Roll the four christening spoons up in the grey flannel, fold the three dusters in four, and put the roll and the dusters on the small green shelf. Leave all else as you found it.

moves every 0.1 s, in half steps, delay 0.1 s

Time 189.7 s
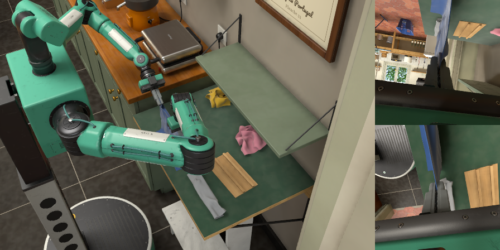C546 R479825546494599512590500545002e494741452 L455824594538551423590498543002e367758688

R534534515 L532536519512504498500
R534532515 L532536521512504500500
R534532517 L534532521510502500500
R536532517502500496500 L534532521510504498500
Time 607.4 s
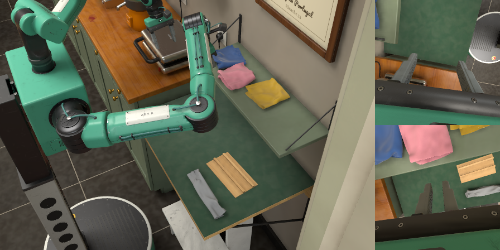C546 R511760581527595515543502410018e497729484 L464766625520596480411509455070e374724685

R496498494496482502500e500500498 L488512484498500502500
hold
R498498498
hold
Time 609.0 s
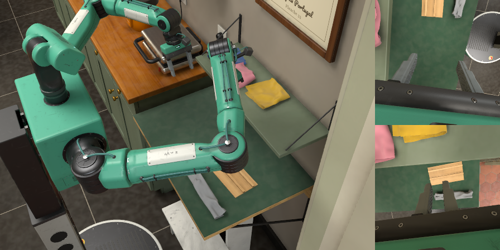C546 R532760538525596515552500415018e517728443 L483768581518596480411508455070e395725646

B500442499
B500449499
B500457500
L494500506500500500500 B500467500
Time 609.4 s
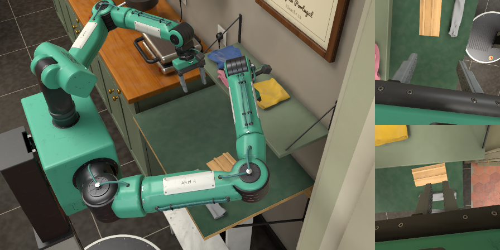C546 R544760515524596516552501415018e528728420 L495768557518596480411508455070e406725623

B500477500
B500490500
hold
hold
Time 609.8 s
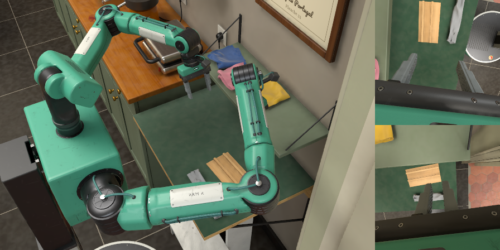C546 R547760508524596516552501415018e533728411 L498768550518596480411507455070e411725614

hold
hold
hold
R484510484500486500504 L496512490
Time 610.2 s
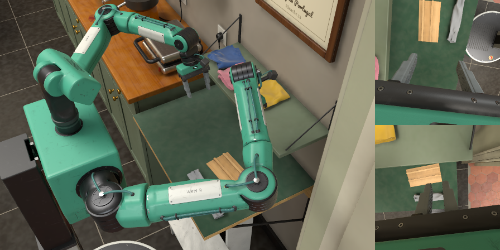C546 R547760509525596515552500415018e533728411 L498769552518596480411507455070e411725614

R466520477500474500508 L490526490500500502500
R461526475500470500500 L488532488
R463530475500468502505 L490534486498500502503
R467534475500468502500 L490536486
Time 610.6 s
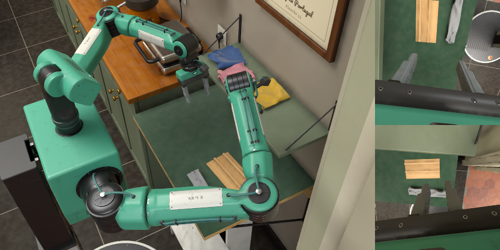C546 R540765505521596519567500426031e533731405 L496774549517596480411506455071e411727614

R467538475500468500504 L490538484500500502500
R467538475498470500500 L492540484500500502500
R466540477498470502504 L492540484e510516498
R470542479500470502500 L490542484500500502500e510514498
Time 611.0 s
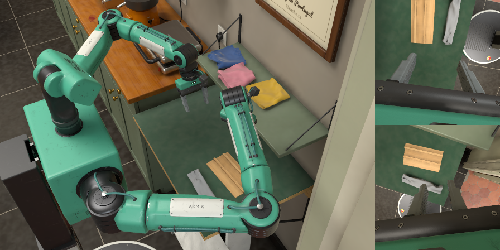C546 R533773500516596523583500444039e533737398 L495783546516597479411505455073e412731614

R470544481500470502505 L492544484e510514498
R472548481500470500500e497524476 L492546484498500502500e508508498
R470552481500468500505 L492550482e514528496
R472554481500468500500 L494552480e516534496
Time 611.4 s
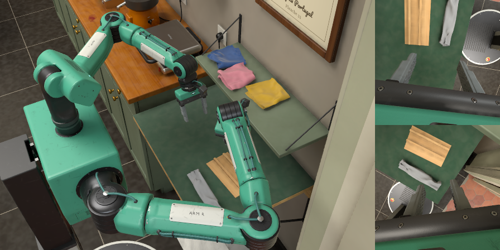C546 R527784496510596526594500465049e532743392 L494794543514597478411503455073e414733614

R472560483498470500505 L492556480500500502500
R472564483498470500500 L492558478
R474566483500468502506 L494560478
R474572483500468502500 L494560478498500500500
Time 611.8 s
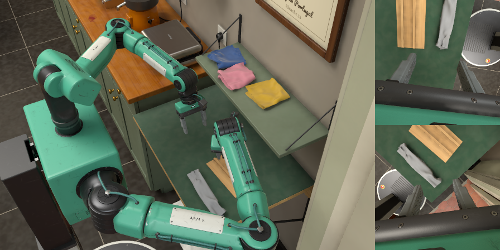C546 R521798493503596527599500488060e531750387 L492807539513597478411502455073e417740613

R476572485500470500505 L494562478
R476574487500470500500 L494564478500500502500e522530488
R478574488498470500505 L494564480e522526488
R482574490498470500500 L496564482
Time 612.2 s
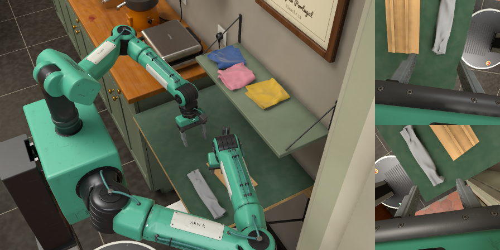C546 R517814490497596526599500512070e529758384 L492821534512597477411501455073e421747611

R484574492500470500500 L496564484498500500500
R484574494500476500500 L496564486
R486574494500486500500e494530506 L496564488500500500500
R486574496500490500500e494530508 L496564490
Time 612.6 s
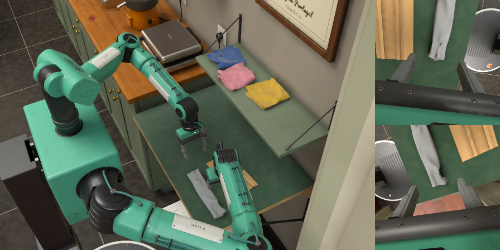C546 R514831488491597524595501531070e528766383 L491836531512597477411500455073e424755609

R488574498502490500503e494530510 L498562488
R488576498502488500500e492534510 L498564490
R490576498500488498500 L496566490
R490578500500490498500 L498566492
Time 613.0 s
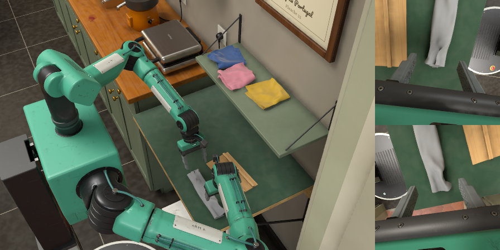C546 R512849487489596524592501539073e526772385 L491851529511597477410500455073e427763606

R490574502500490500500 L498562494e512534482
R494544502 L498536496e508516490
R498512500500498500503 L498510498
hold
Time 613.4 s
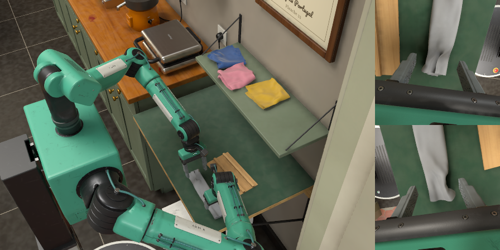C546 R510862488488597523590501545074e524779388 L492861527511597477410500455073e428770603

hold
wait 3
L498498500
R498498502 L498498502
hold
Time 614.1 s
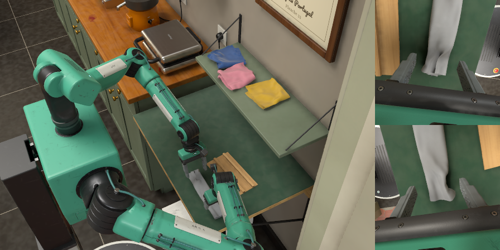C546 R510861488488597523589501545076e524779388 L491861527511597477410500455073e428770603

hold
hold
R498512500 L498512500
R498526500 L498528500
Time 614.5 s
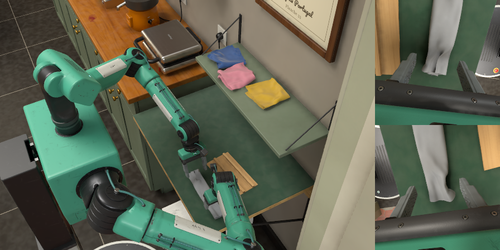C546 R510862488488597523589500545076e524779388 L491861528512597477411500455073e428770603

R498534498 L498534498
R498532498 L498530498
R498522500 L496522498
R496512500 L496514500
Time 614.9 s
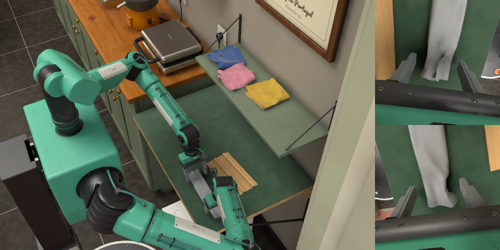C546 R510869488488597523589501545076e523783389 L491869528511597477410500455073e429773601

R498510500 L498510500
R498510500 L498510500
R498508500 L498510500
R498508498 L498508500
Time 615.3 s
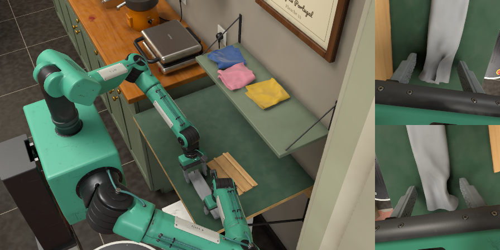C546 R510871488488597523589501545076e522784390 L491871528511597477410500455073e429775601

L498504498
R498500500
hold
R498498500500500500490 L498498500500500500493
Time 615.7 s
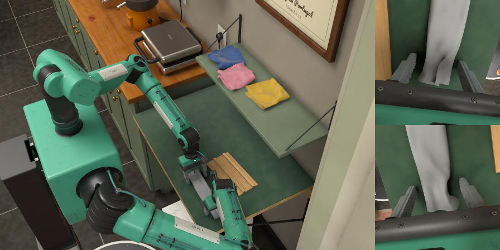C546 R510873488488597523589501545076e522785390 L491872528511597477410500455073e429776600

hold
hold
hold
R498498500500500498491 L498498500500500500491
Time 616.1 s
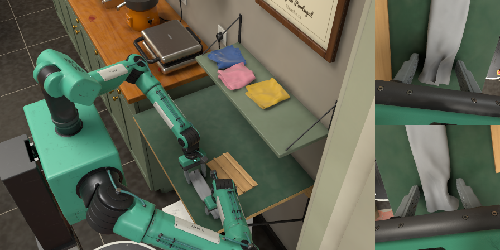C546 R510872488488597523589501545066e522785390 L491872528511597477410500455066e429776600

hold
hold
hold
R498498498500500500492 L498498500500500500491
hold
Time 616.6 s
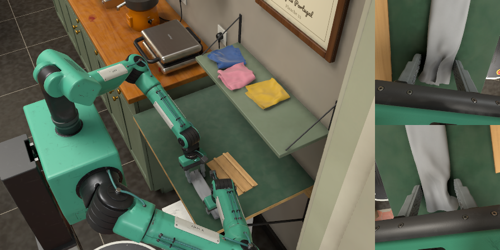C546 R510872488489597523589500545057e522785390 L491872528511597477410500455057e429776600

hold
hold
R500500500500500500491 L498500498500500500492
hold
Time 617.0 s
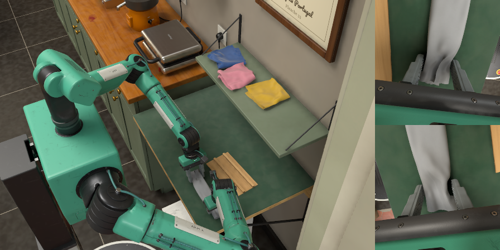C546 R510872488488597523589500545041e522785390 L491872528511597477410500455041e429776600

R498498500
hold
hold
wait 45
R498498500500500500492 L498498500500500498492
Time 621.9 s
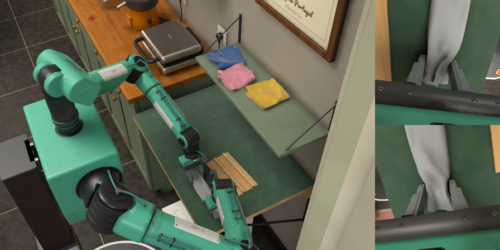C546 R510873488488597523589500545040e522785390 L491872528511597477410500455040e429776600

hold
hold
hold
R498500498502500500494 L500498500500500500494
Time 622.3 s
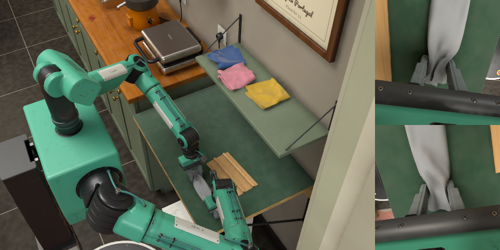C546 R510872488488597523589500545032e522785390 L491872528512597477410500455032e428776601

hold
R498498498500500500500
hold
R498498500500500500493 L498498498500500500493
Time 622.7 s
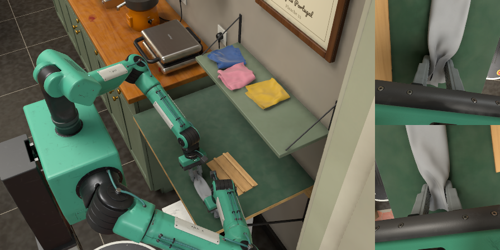C546 R510873488488597523589500545026e522785390 L491872528512597477410500455026e428776600

hold
hold
hold
R498498500500500500494 L498500500500500500493
hold
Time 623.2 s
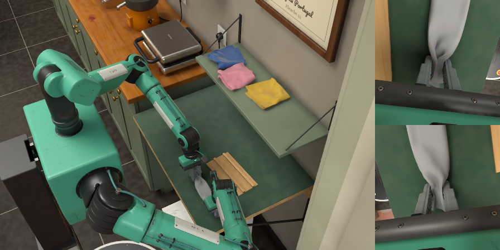C546 R510873488488596523589500545020e522785390 L491872528512597477410500455020e428776600

hold
hold
R500498500500500500493 L498498500500500500494
R500498500500500500493 L498498500500500500494
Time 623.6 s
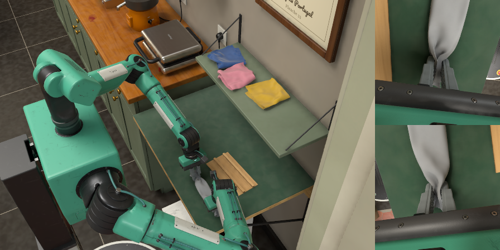C546 R510872488488596523589500545007e522785390 L491872528511597477410500455006e428776600

hold
R498500498 L498500500
hold
hold
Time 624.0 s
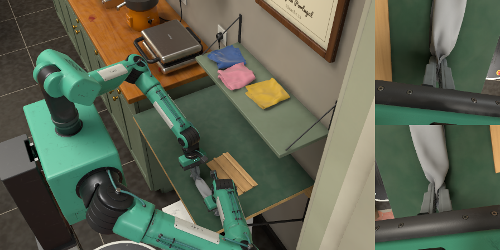C546 R510872488488596523589500545006e522785390 L491872528511597476410500455006e428776600

hold
hold
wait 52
R498498500 L498498500
R498496500 L498494500
